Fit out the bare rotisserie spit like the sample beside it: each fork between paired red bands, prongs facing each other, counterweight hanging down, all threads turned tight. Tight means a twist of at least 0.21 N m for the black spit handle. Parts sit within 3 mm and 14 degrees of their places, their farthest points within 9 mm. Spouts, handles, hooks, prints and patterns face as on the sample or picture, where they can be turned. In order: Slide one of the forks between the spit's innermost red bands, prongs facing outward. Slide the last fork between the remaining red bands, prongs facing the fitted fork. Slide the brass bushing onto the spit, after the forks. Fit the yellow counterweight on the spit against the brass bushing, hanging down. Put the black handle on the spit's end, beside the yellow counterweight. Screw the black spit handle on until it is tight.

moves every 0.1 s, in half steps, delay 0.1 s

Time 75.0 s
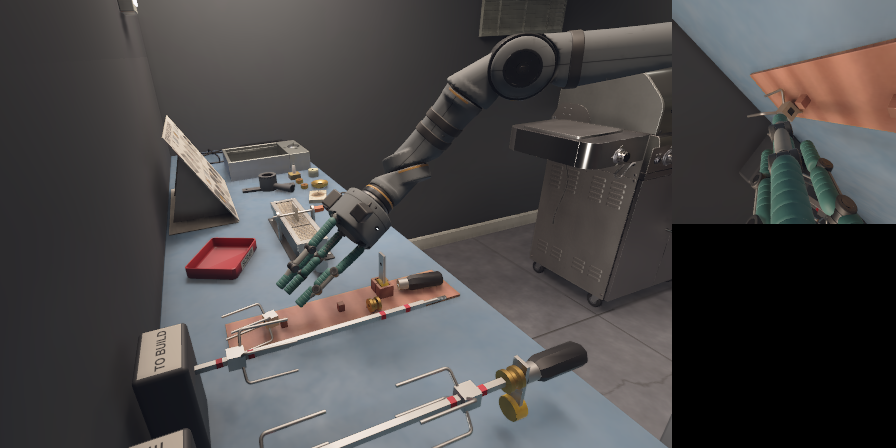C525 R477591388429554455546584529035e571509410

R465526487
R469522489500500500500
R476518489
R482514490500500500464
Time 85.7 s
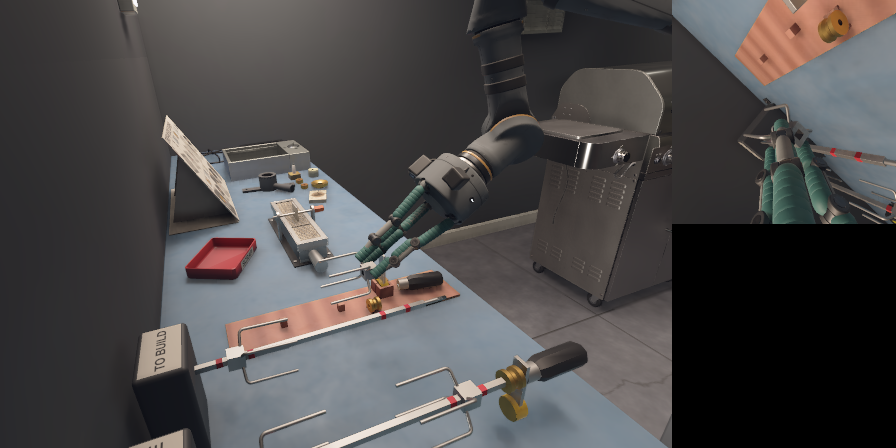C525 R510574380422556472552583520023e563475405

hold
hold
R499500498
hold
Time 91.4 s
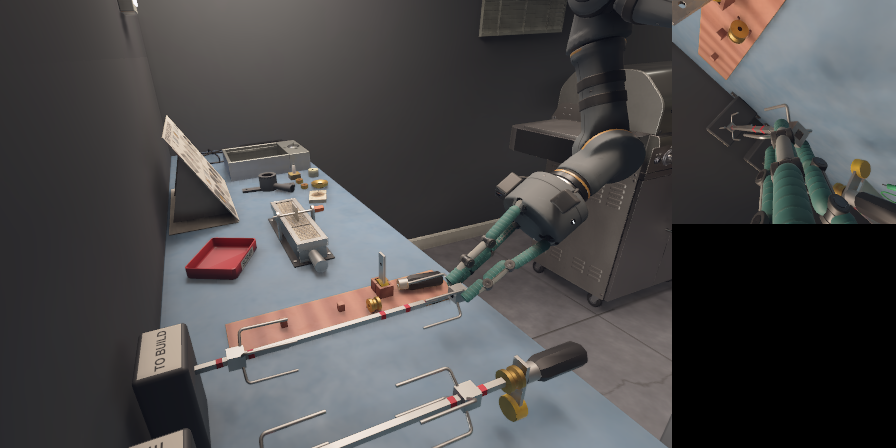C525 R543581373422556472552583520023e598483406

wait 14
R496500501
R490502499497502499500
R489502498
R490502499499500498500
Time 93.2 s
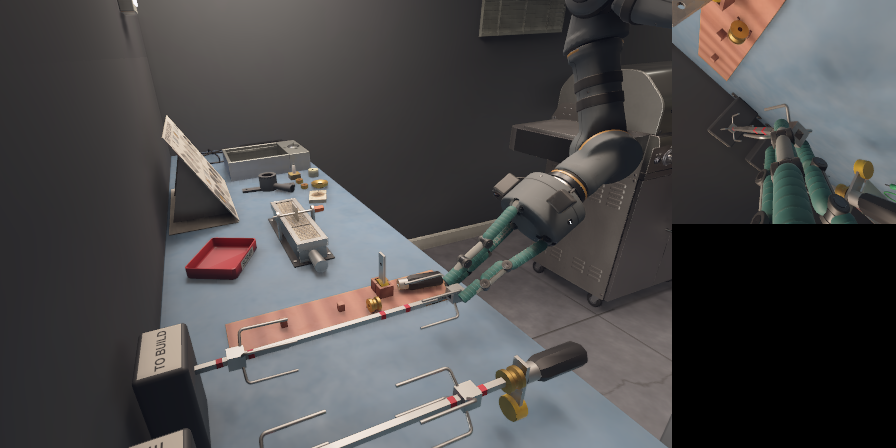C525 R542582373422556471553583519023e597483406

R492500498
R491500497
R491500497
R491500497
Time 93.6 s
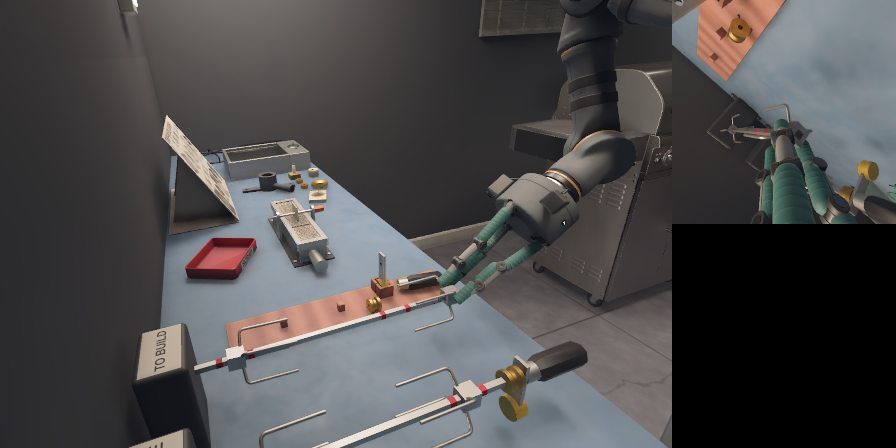C525 R540582372422556471553583519023e594483405

R491500497
R489500498
R488498496
R489498495
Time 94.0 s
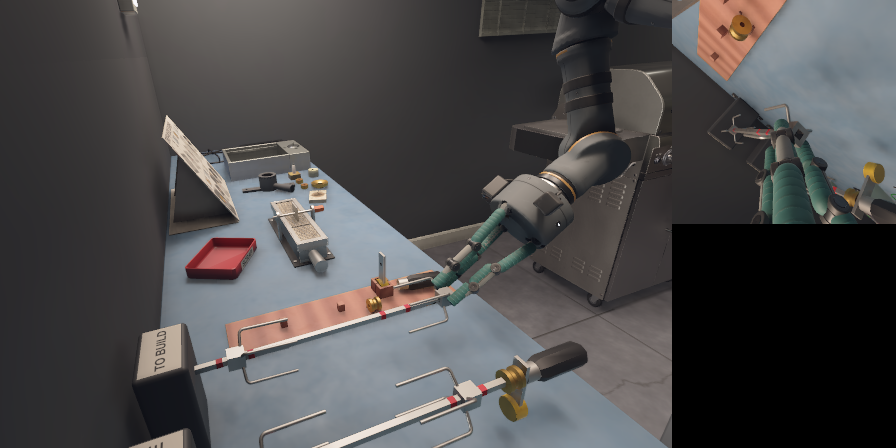C525 R538582371422556471553583518023e592483403

R491500497
R491500497
R491500497
R491500497
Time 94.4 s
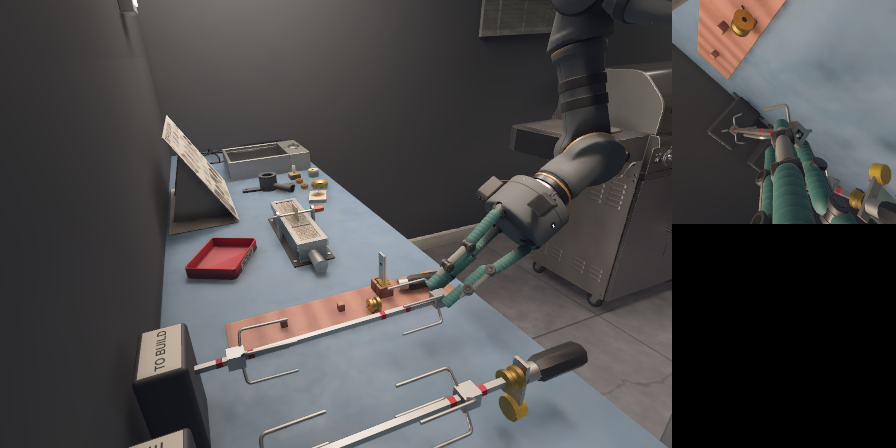C525 R535582370422556471553583518023e590483401

R491500497
R491500497
R491498497
R491498497
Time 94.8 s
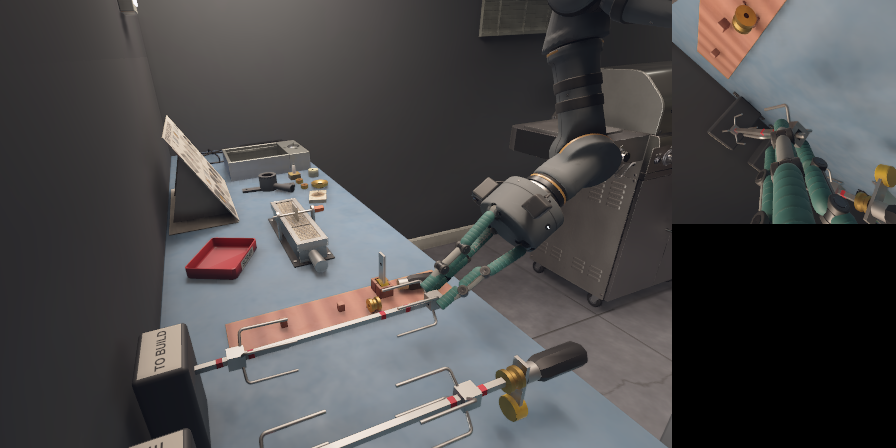C525 R533582370422556471553583518023e587482400

R491500497
R489500495
R489500495
R491500497
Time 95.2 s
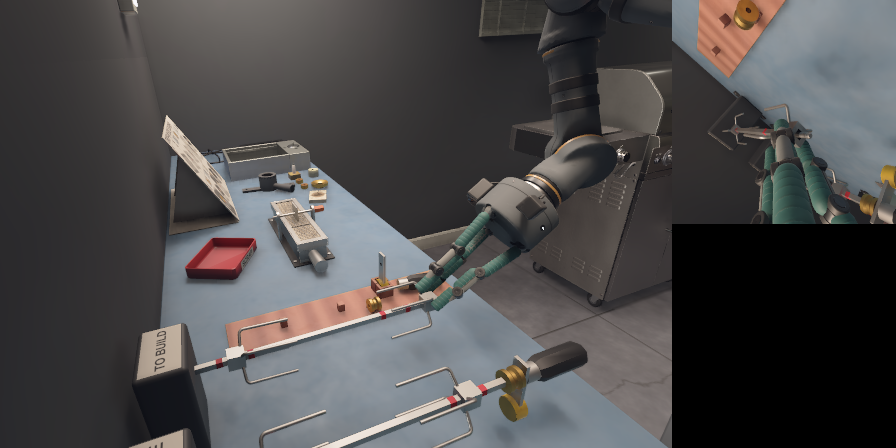C525 R531582369422556471553583518023e585482398

hold
R498500501
hold
hold
hold
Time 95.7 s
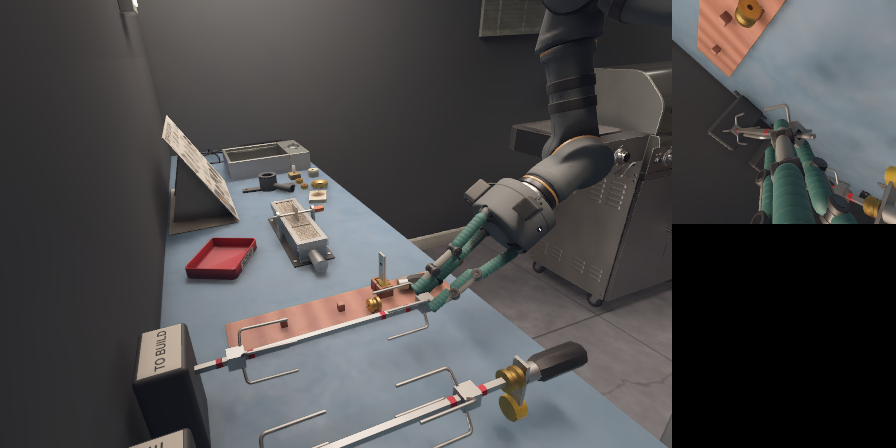C525 R530582368422556471553583518023e584482397

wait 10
R492498498
R481498493
R473500491e482498473
R469500489
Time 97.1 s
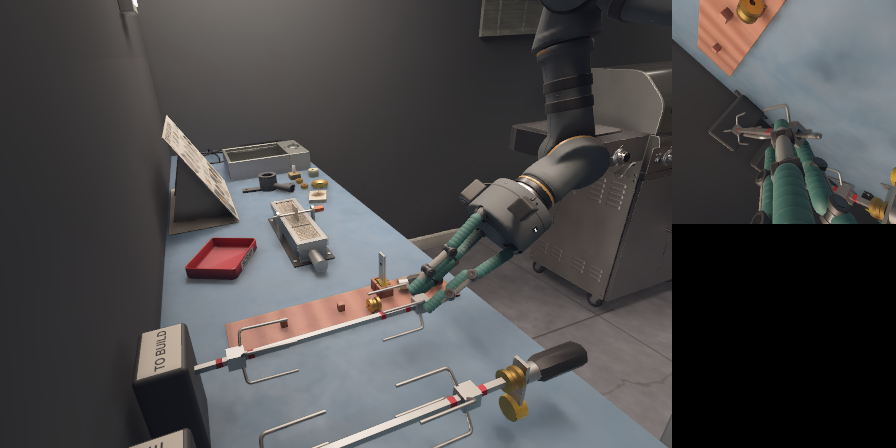C525 R527582367422556471553583518023e582482395

R470500491
R473500491
R478500493
R482500495
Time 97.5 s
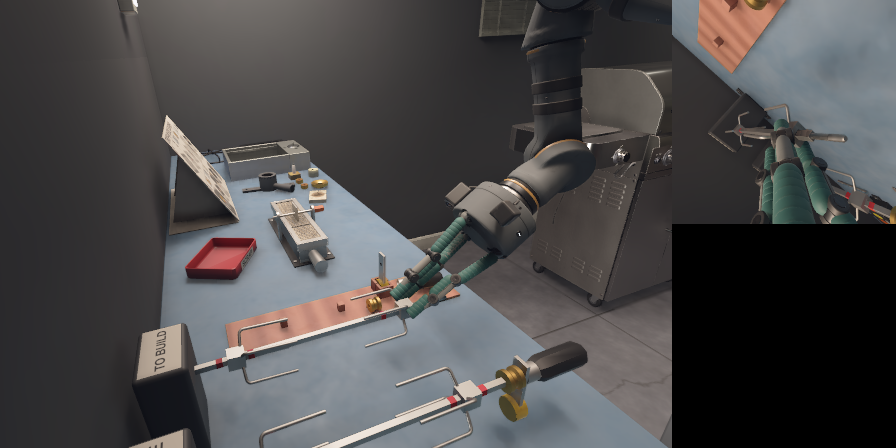C525 R521582365422556471553583518023e578482390

R485500495
R488500496
R492500498
hold
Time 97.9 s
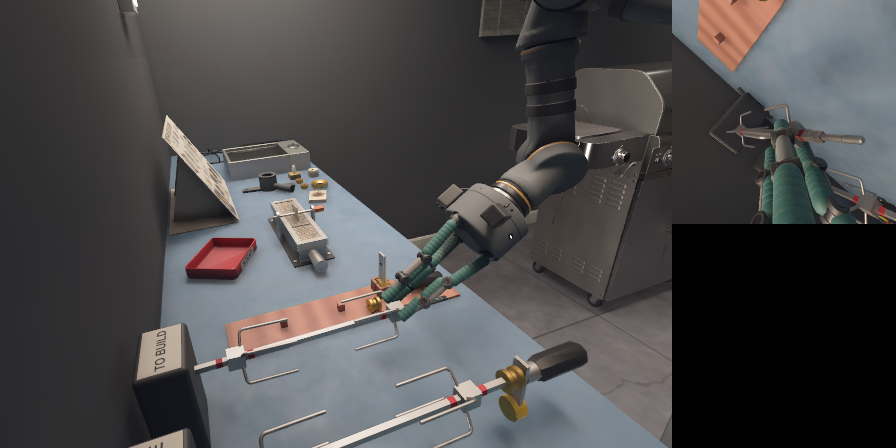C525 R518582364422556471553583518023e575482387

hold
hold
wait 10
R501500502500500500517
hold
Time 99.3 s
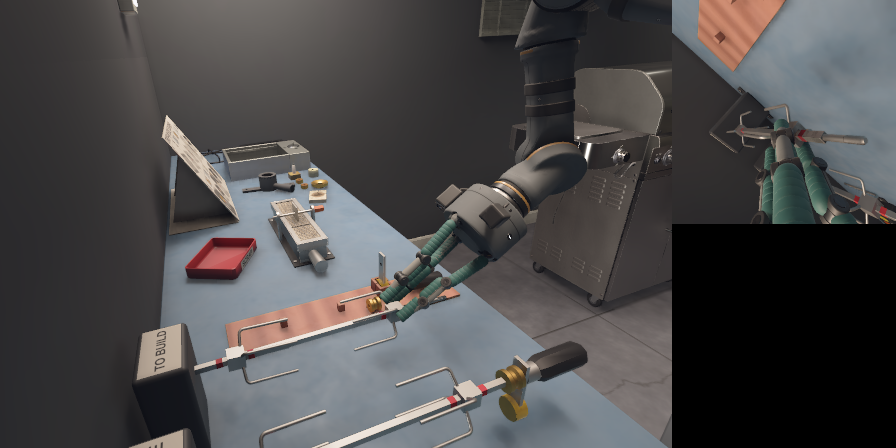C525 R518582364422556471553583518023e575482387

hold
hold
hold
hold
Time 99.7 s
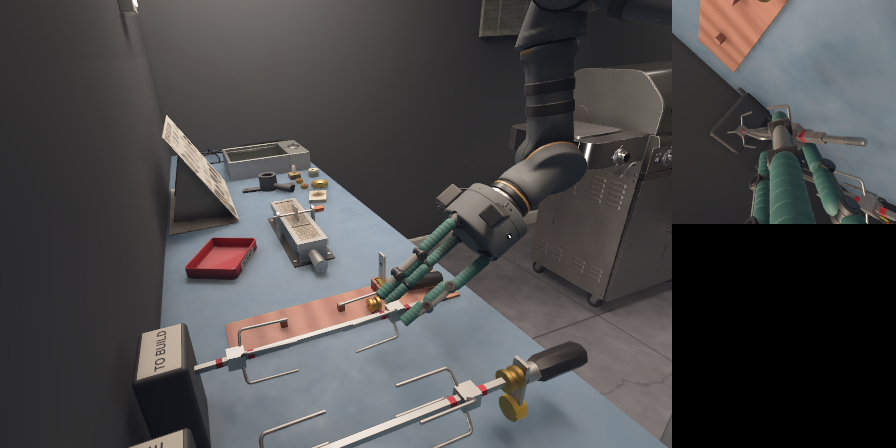C525 R518582364422556471553583518040e575482387

hold
R507494503
R516486506
R526478514502500499500
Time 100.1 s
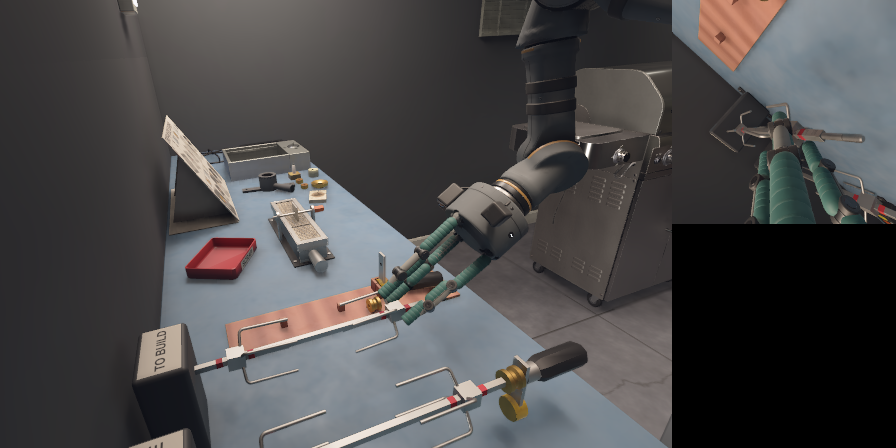C525 R519581364422556471553583518040e575481387

R531470522504500495500
R519466536510500482500
R500468550515500468500
R483492561520500461500
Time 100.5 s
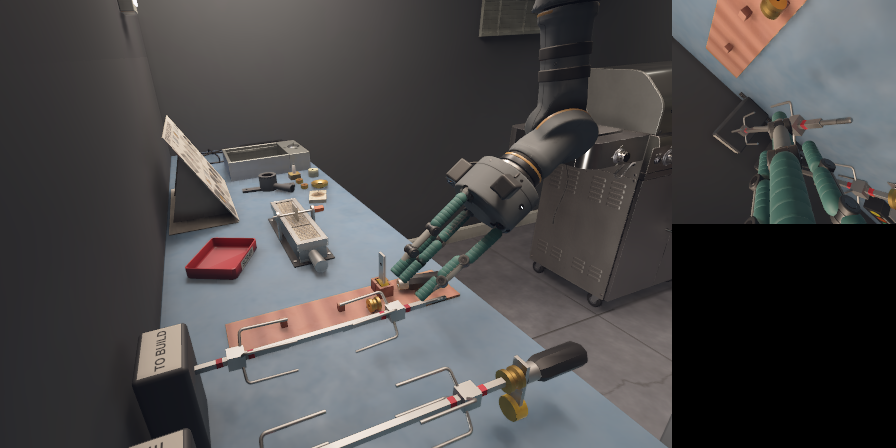C525 R524574370428564474560577523040e580471388

R475522571523502459500
R474542570522502461500
R476550559520502468500
R484548544515502476500
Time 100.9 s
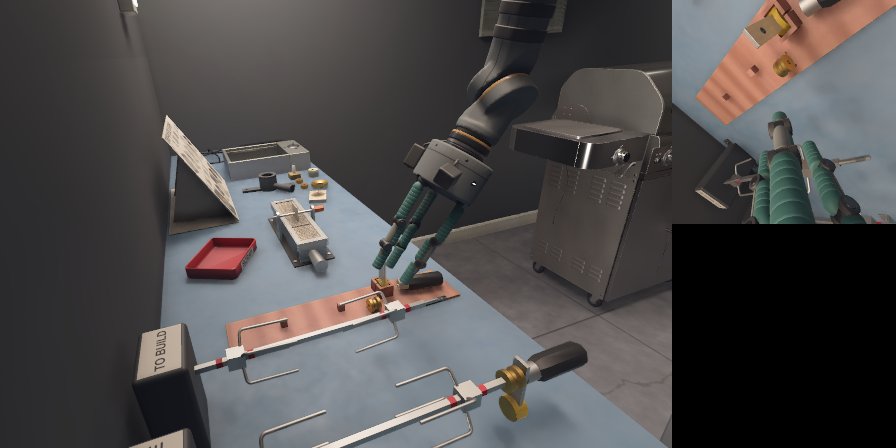C525 R519580385449585487579552532040e573461381

R488540532511502481500
R492528524508502487500
R495518518506500491500
R497508507
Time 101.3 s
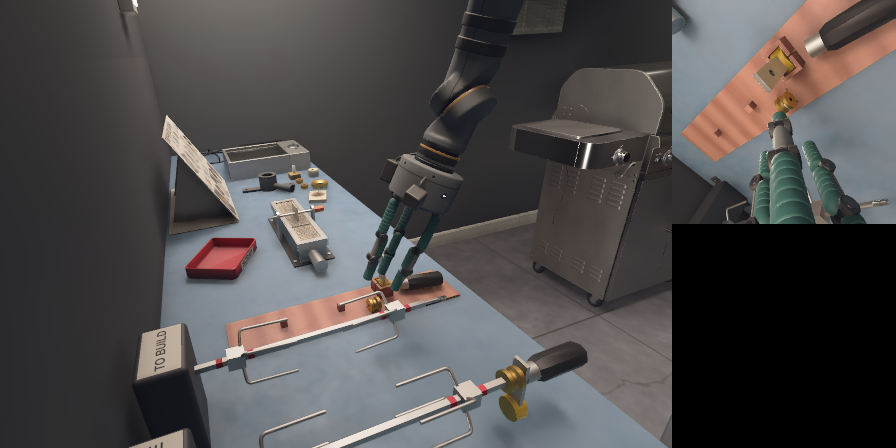C525 R516587392461592494585539535040e565465383

hold
R500500500
R500500500
R498502501
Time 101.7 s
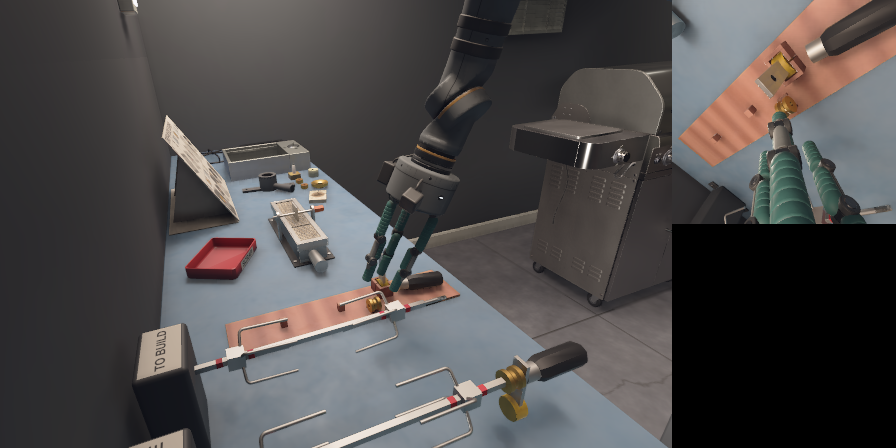C525 R516588392462592494586538535040e564466384

R496510501
R492520503
R487532506500502500500
R484540508
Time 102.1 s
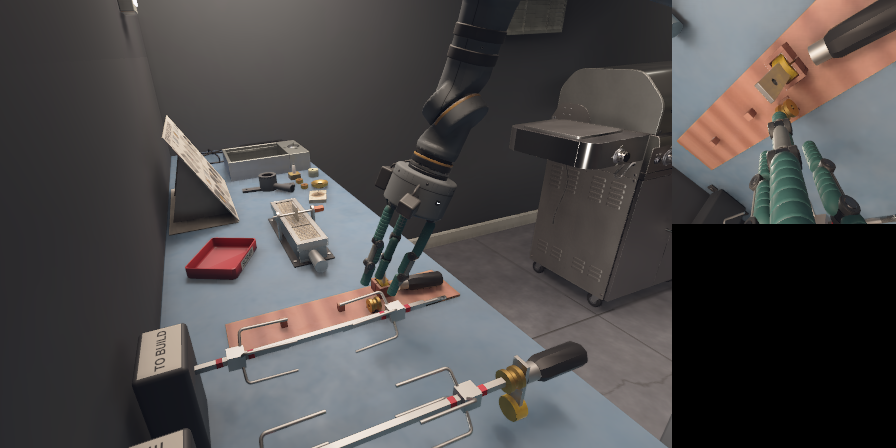C525 R515591393462592494586538535040e563468384

R484540508
R487536506503500501500
R491528504
R493522500500500500460
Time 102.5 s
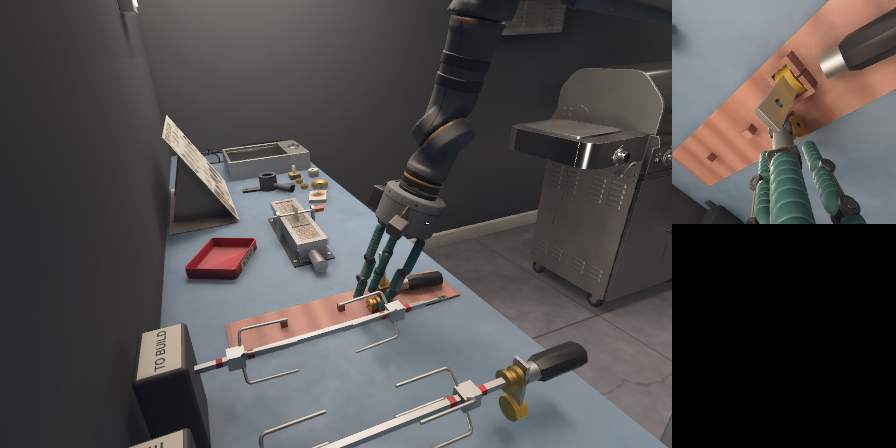C525 R512600394462592495586537535040e559476386

R494514499
R496508501
hold
hold
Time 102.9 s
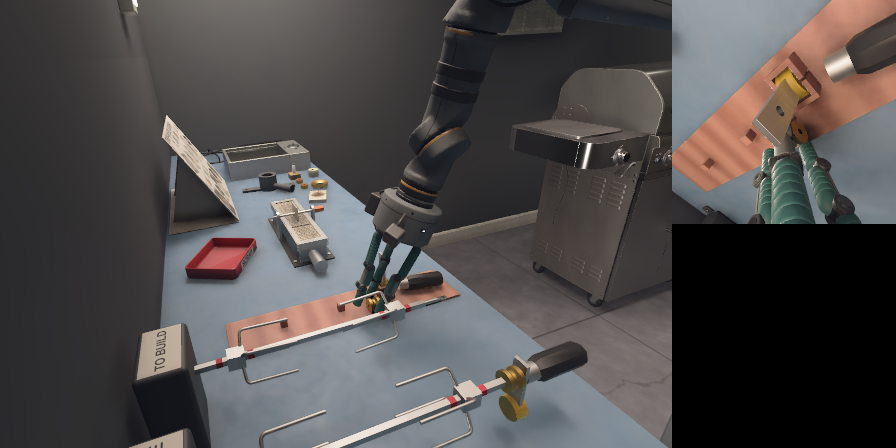C525 R511602394462592495586537535031e558480386

hold
hold
hold
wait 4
R501492497
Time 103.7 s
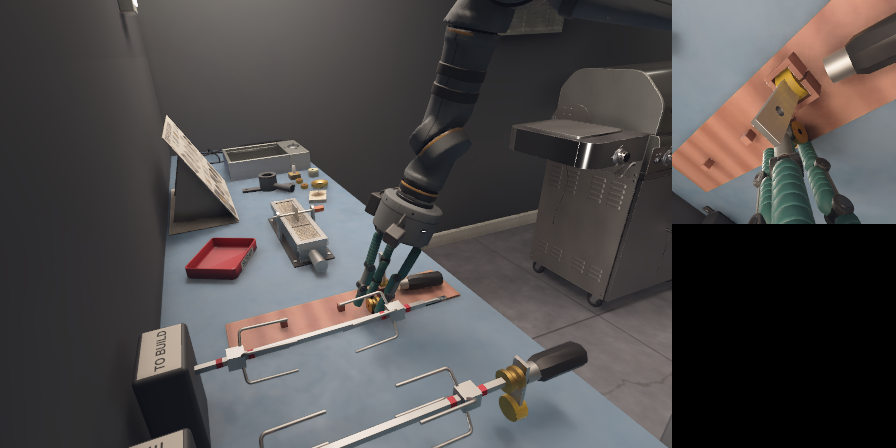C525 R511602394462592495586537535030e558480386

R503480498
R512466497
R526458492
R547460484e538458478
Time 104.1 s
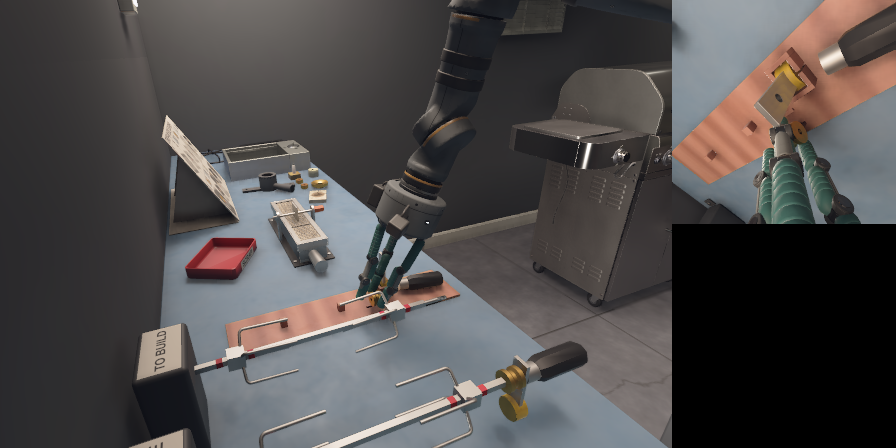C525 R513597393462592495586537535030e559476385

R567470475
R583474470
R589474468
R587474465
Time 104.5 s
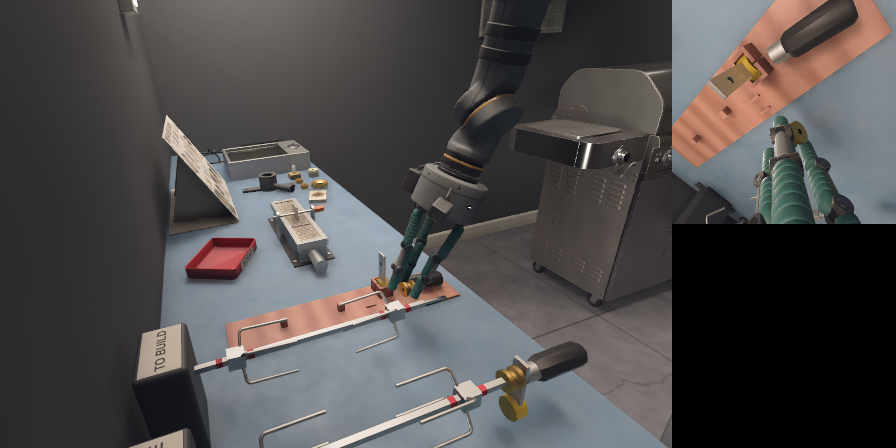C525 R528590388461592495586538535030e569468380

R580474457
R561476451
R540478448
R514484452
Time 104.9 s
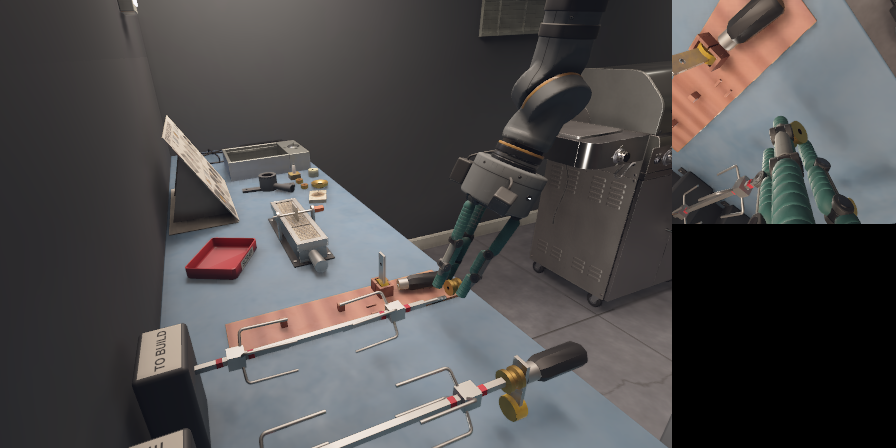C525 R543584379461592495586538535030e581460373

R493492464
R480498477
R476498489
hold
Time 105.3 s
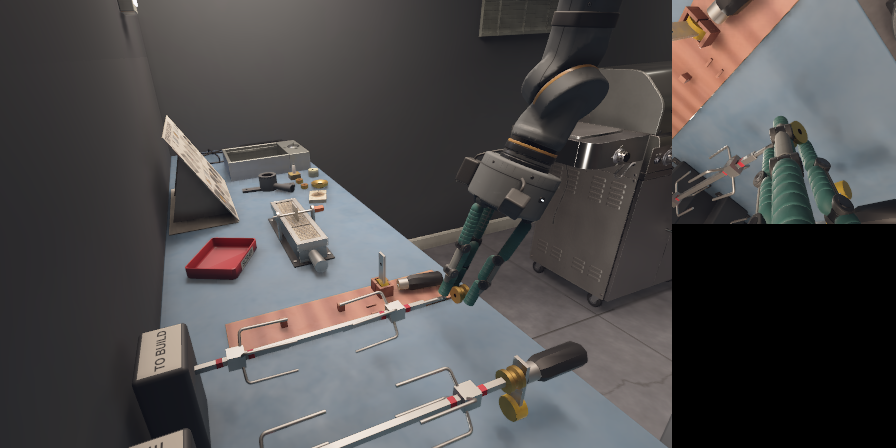C525 R541583372462592495586537535030e581458366

hold
R500500500
hold
hold
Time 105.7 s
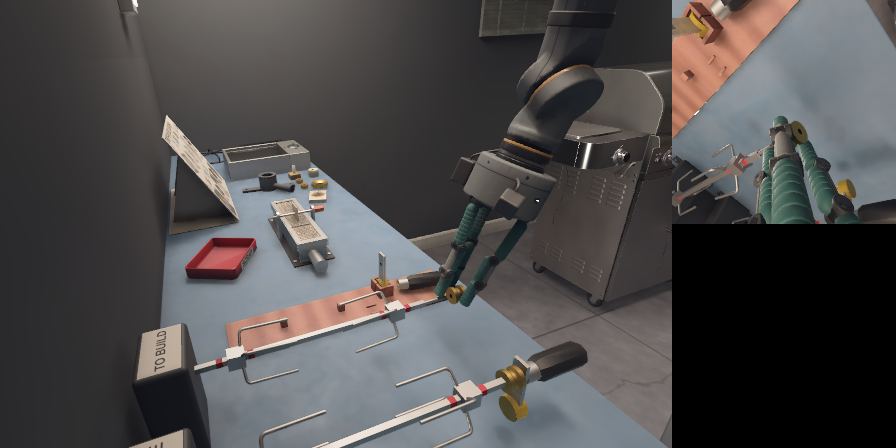C525 R540582371462592495586537535030e580458365

hold
hold
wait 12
R494498499
R492498498
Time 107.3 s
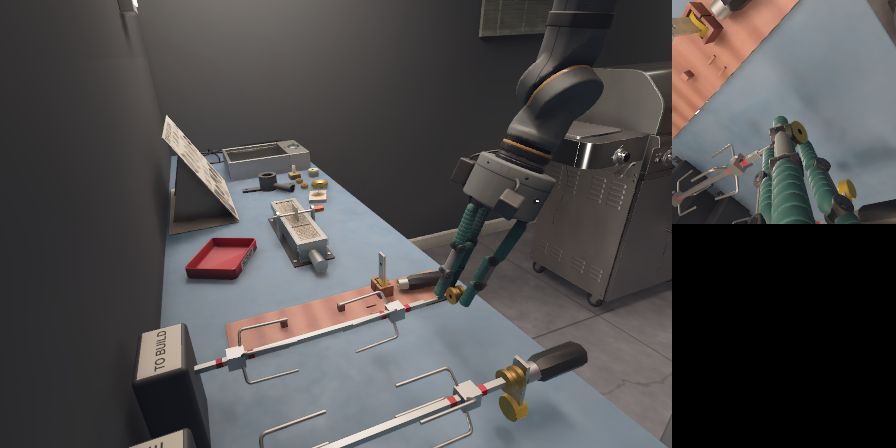C525 R540582371462592495586537535030e580458365

R489500498
R489500498
R491500497
R491498497
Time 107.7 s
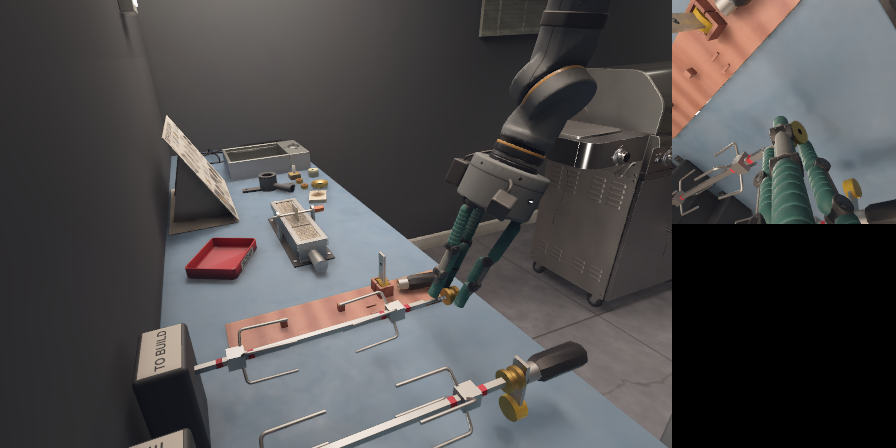C525 R538582371462592495586537535030e579458365

R491498497
R489500495
R489500495
R491500497
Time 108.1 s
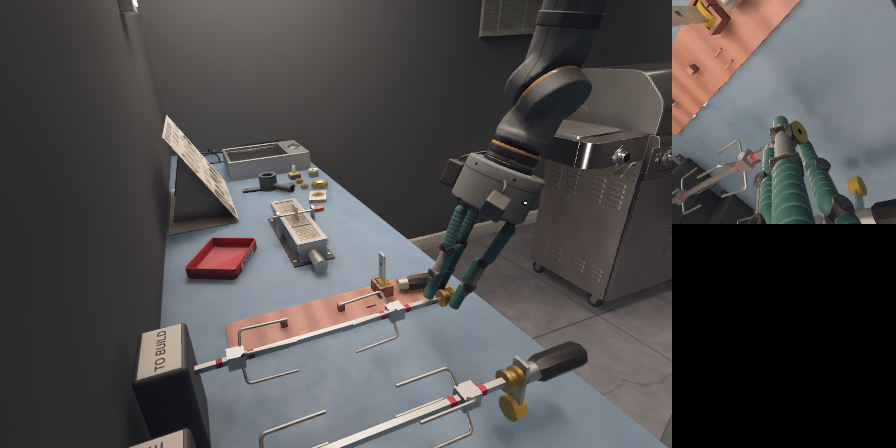C525 R536582370462592495586537535030e577458364

R489500498
R491500497
R491500497
R491500497
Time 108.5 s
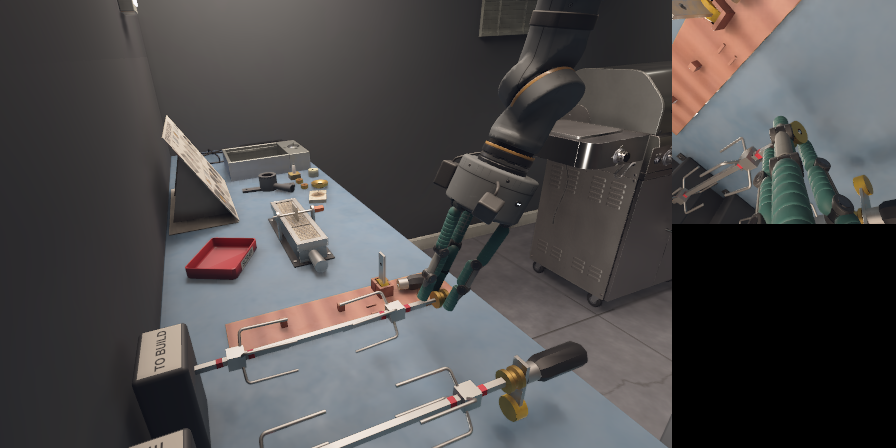C525 R533582369462592495586537535030e576458363

R491500497
R491500497
R488500496
R488500496
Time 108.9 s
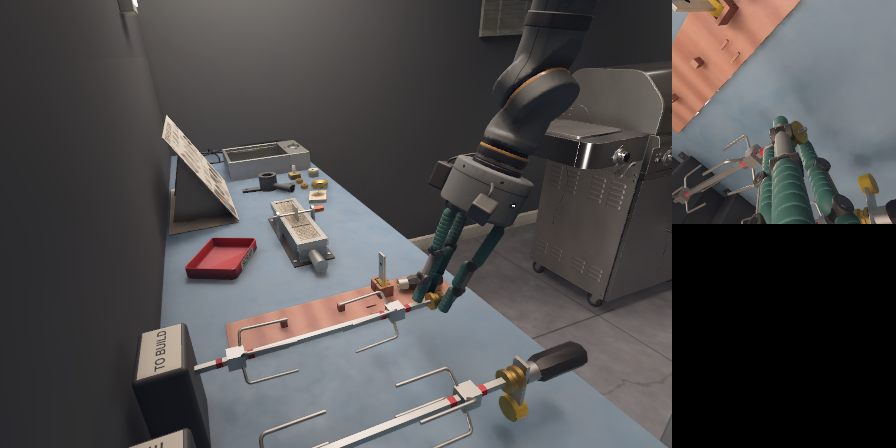C525 R531582368462592495586537535030e575458362

R489500495
R491500497
hold
hold
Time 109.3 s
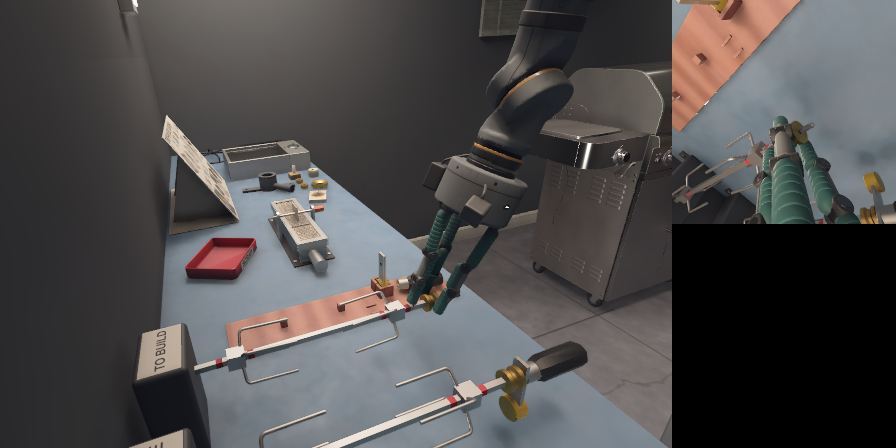C525 R530582368462593495586537535030e573459361

hold
hold
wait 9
R497500499501500502511
hold
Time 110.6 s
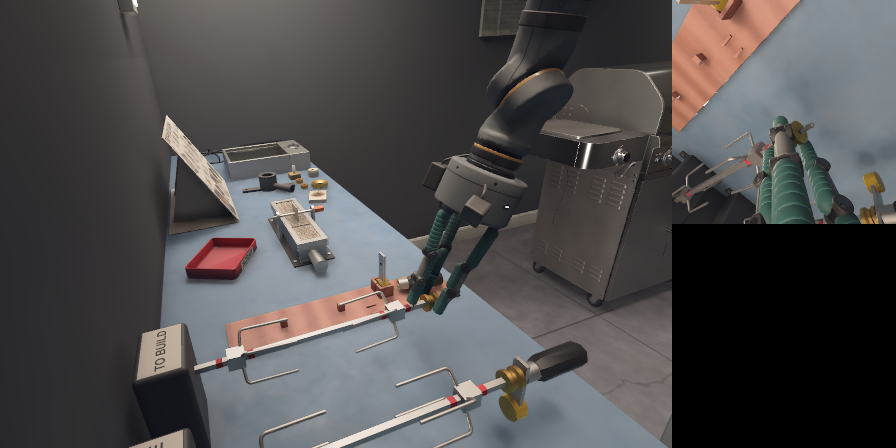C525 R530582368462592495586537535030e573459362

hold
hold
hold
hold
R504488499
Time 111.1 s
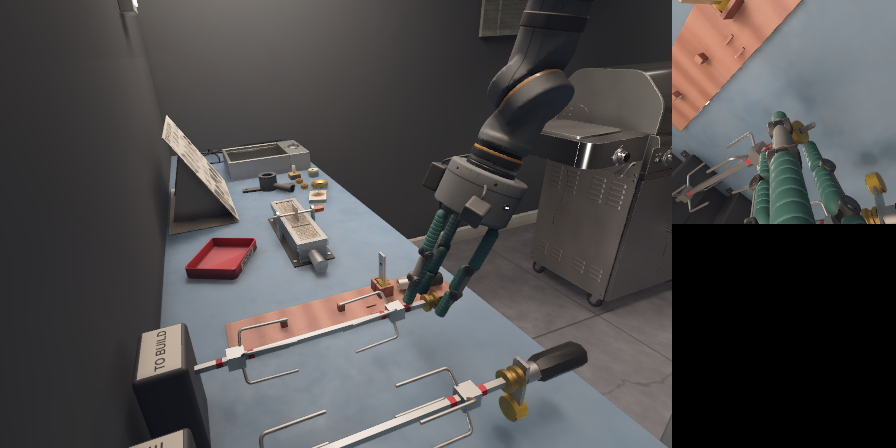C525 R529582368462592495586538535041e574459361

R508476502500500500496
R515464512497500502500
R516458525494500506500e533468521
R511472553489500517500e534492559
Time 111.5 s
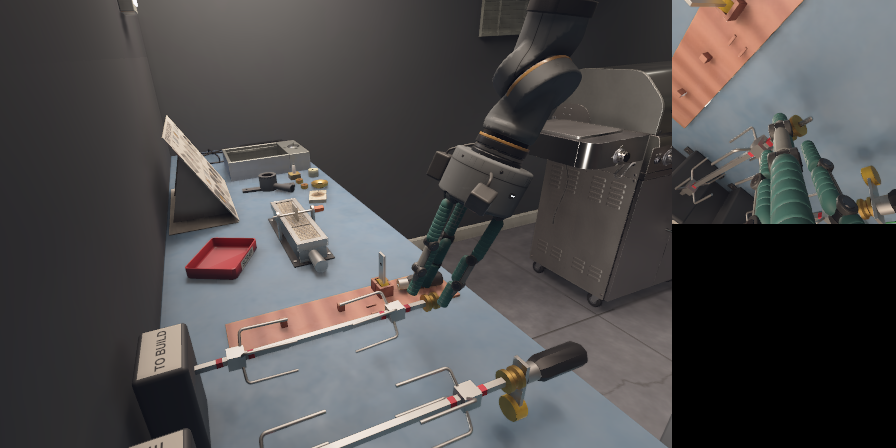C525 R531578368461592495586538534037e576454362

R501492578486498526500
R493504598483498533500
R490506605480498535500
R493506598480498535500
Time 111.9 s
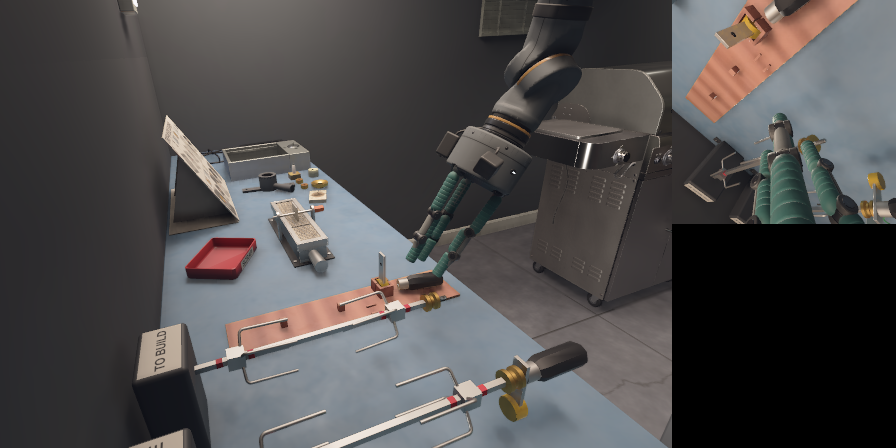C525 R531574383446583486577555531037e582457381

R494506590483498533500
R496504577487498528500
R496504563489500524500
R495504544492500517500
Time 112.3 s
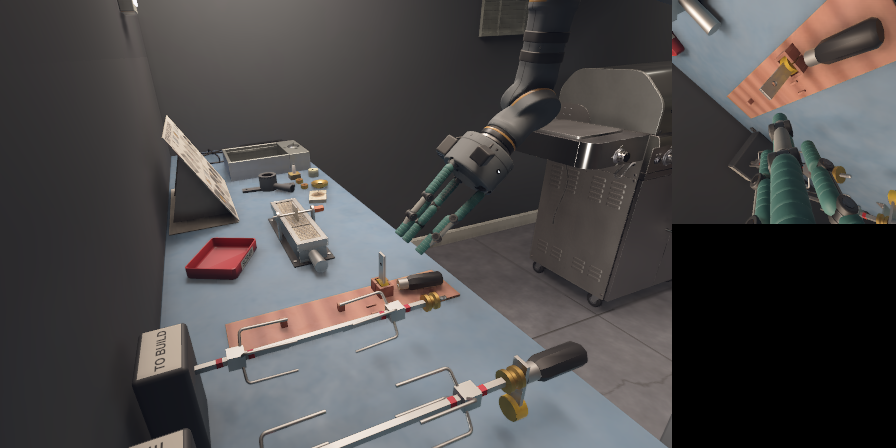C525 R530575403429566475562575524037e589470408

R497502528495500511500
R500500514
hold
hold
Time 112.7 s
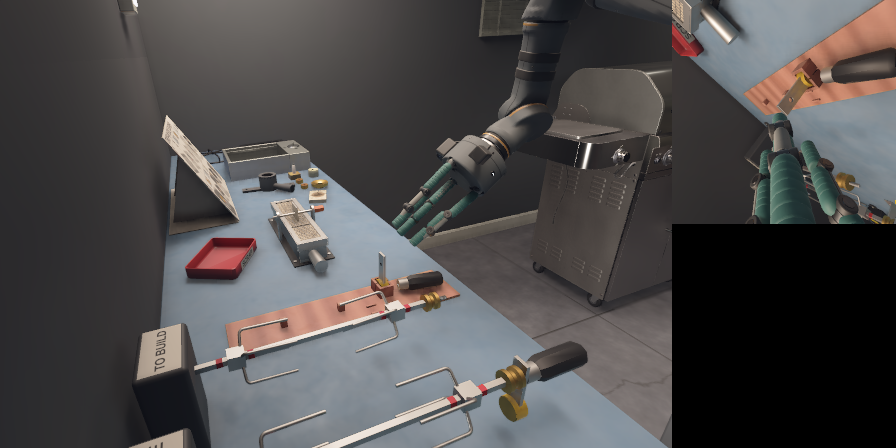C525 R530576410424559472555581521037e591476417

R491506501
R482514502500502500500e488520493
R471524500
R466530499501502502500
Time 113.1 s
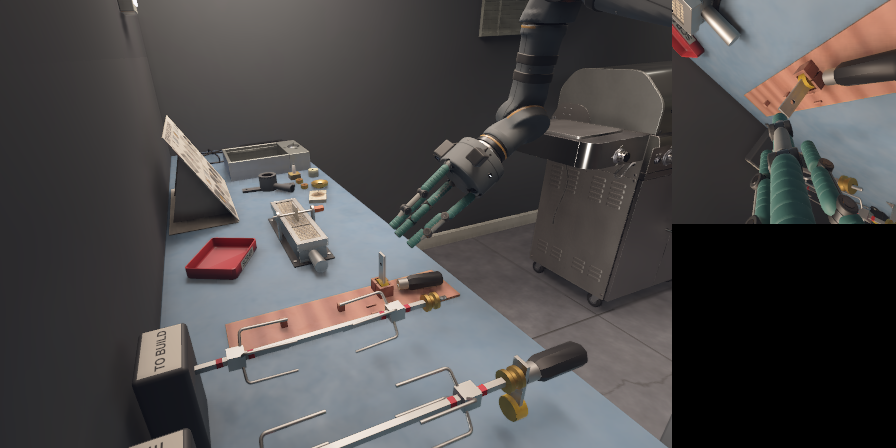C525 R528577410424559473555581520037e590478416

R466530499501502502500
R473526499500502500500
R478522495
R482516495502502499463
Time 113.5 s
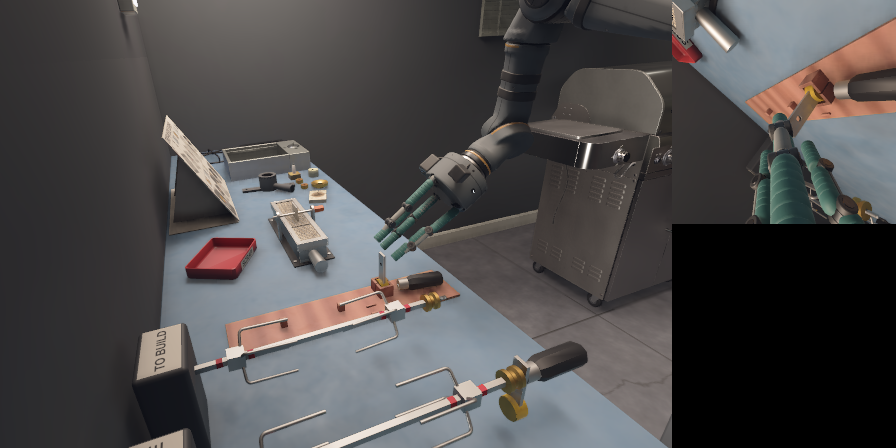C525 R521584410423558473555581520037e585484416

R488510493
R493506497
hold
hold
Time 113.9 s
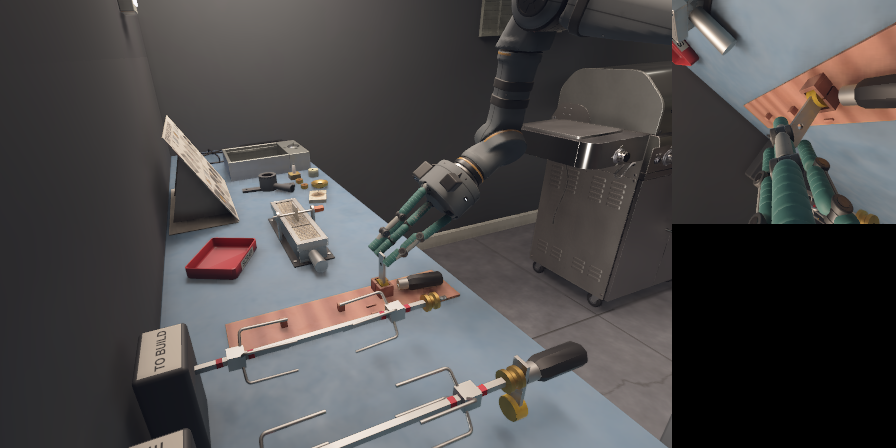C525 R518586409423559474555581520025e582486415

hold
R500500500
hold
hold
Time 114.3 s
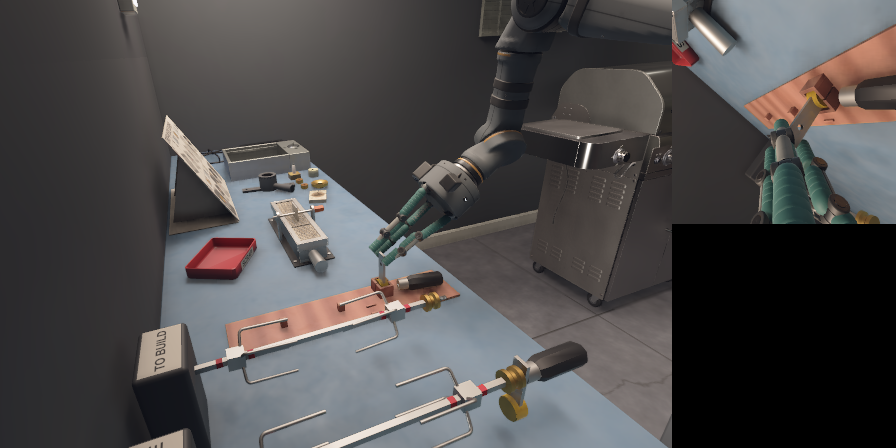C525 R518586409423559474555581520023e582487415

hold
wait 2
R500488500
R500474500
R502458499
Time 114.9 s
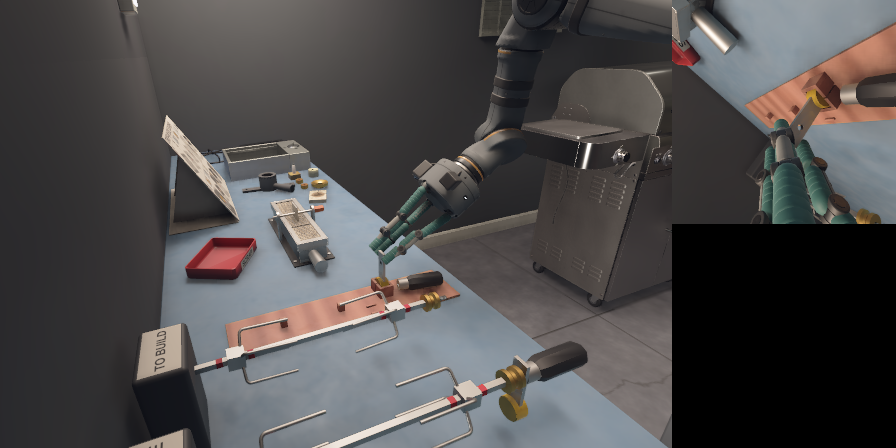C525 R518585409423559474555581520023e582486414

R509452492
R527466472
R546486450498498501500
R563500435
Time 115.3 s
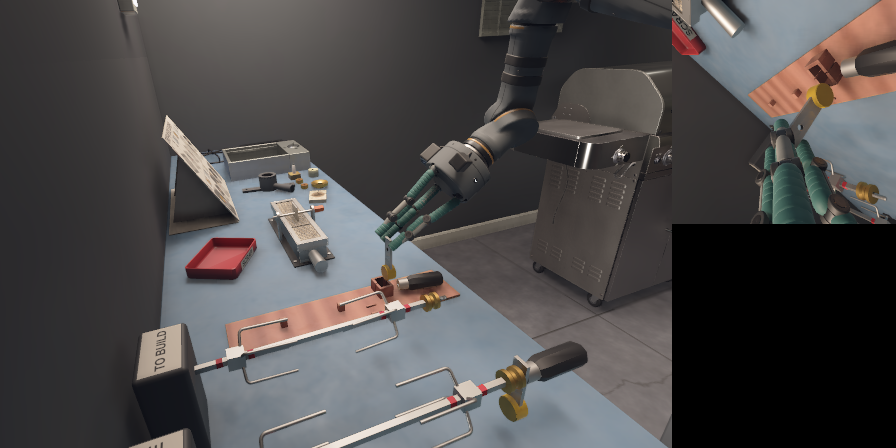C525 R522577405423559475556581520023e585477411

R572504427
R574506423498496501500
R569506419
R556506421
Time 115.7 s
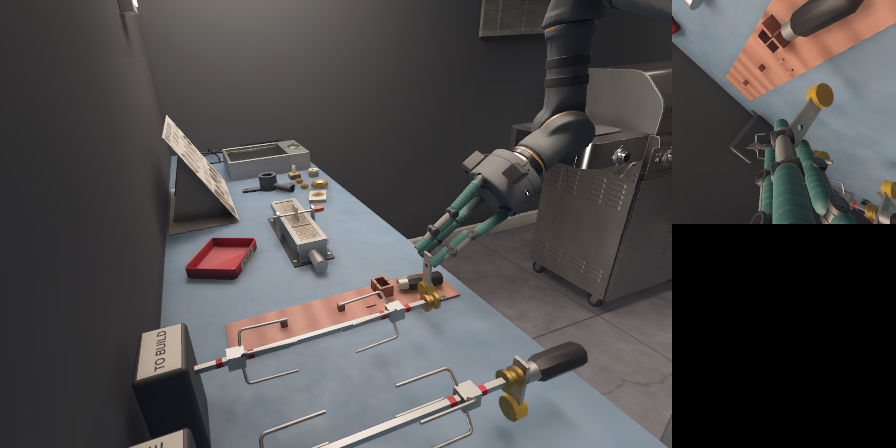C525 R537578390423558474554581520023e593476410

R537506425
R514504438
R496504454499498498500
R484504472
